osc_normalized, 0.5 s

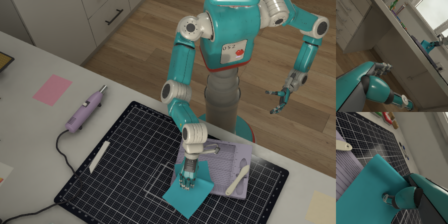R 495 -268 802, -4 -3 -100, 89 -46 -2, 19, tips 11 25 82, 13 51 84, 2 57 83, -8 60 80, -18 61 71. L 210 116 687, -1 -100 7, -93 4 35, 63, tips 10 8 81, 14 -69 82, 3 -70 83, -8 -70 80, -19 -69 68. Camera 996 -375 1870, -58 7 -81, 23 97 -8

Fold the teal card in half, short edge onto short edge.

[-0.025, 0.012, 0.219, -0.015, -0.116, 0.001, 1.00, 0.006, 0.064, -0.044, 0.000, -0.083, -0.030, 0.000, -0.094, -0.016, 0.000, -0.102, 0.000, 0.001, -0.106, -0.003, 0.000, 0.000, 0.000, 0.000, 0.000, 0.000, -1.00, 0.000, 0.000, 0.000, 0.000, 0.000, 0.000, 0.000, 0.000, 0.000, 0.000, 0.000, 0.000, 0.000, 0.000, 0.000]
